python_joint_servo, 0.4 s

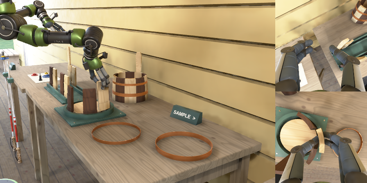R joints 52 10 79 35 -106 33, 431 -525 160, 35 -10 -93, 2 -99 12, 5, tips 0 -10 145, 12 12 147, -12 12 146. L joints 11 21 85 50 -107 30, 671 182 331, 61 -37 -70, -67 -71 -21, 43, tips 0 31 146, 12 -30 147, -12 -30 147. Torso joints 840. Base. Camera -347 -1507 481, 69 67 -27, 70 -72 0
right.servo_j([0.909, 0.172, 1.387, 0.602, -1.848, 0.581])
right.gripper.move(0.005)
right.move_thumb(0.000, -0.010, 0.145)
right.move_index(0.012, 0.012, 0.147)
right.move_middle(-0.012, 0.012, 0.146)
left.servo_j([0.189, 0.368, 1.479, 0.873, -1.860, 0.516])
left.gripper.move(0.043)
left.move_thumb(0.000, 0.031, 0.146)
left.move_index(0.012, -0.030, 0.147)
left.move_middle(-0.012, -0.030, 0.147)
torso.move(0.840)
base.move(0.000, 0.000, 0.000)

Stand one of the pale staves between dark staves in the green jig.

right.servo_j([0.906, 0.170, 1.390, 0.603, -1.847, 0.583])
right.gripper.move(0.000)
right.move_thumb(0.000, 0.019, 0.126)
right.move_index(0.012, -0.018, 0.132)
right.move_middle(-0.012, -0.014, 0.132)
left.gripper.move(0.044)
